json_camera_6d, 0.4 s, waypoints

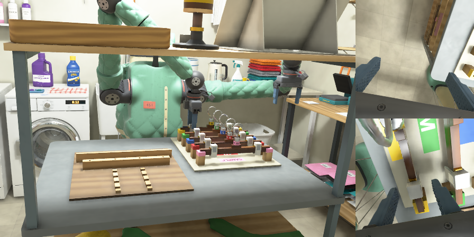R 66 27 1488, -5 96 26, 25 26 -93, 56. L 525 -83 1535, -5 96 26, -97 2 -26, 110. Base. Camera 500, 5 -96 -26
{"right": {"position": [0.066, 0.027, 1.488], "rotation": [0.965, -0.015, 0.260, 0.255, 0.263, -0.931], "gripper": 0.056}, "left": {"position": [0.525, -0.083, 1.535], "rotation": [0.256, 0.267, -0.929, -0.965, 0.019, -0.261], "gripper": 0.110}, "base": [0.000, 0.000, 0.000]}

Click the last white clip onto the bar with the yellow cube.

{"right": {"position": [0.073, -0.085, 1.454], "rotation": [0.965, -0.016, 0.260, 0.255, 0.263, -0.931], "gripper": 0.056}, "left": {"position": [0.525, -0.084, 1.535], "rotation": [0.256, 0.267, -0.929, -0.965, 0.018, -0.261], "gripper": 0.110}, "base": [0.000, 0.000, 0.000]}
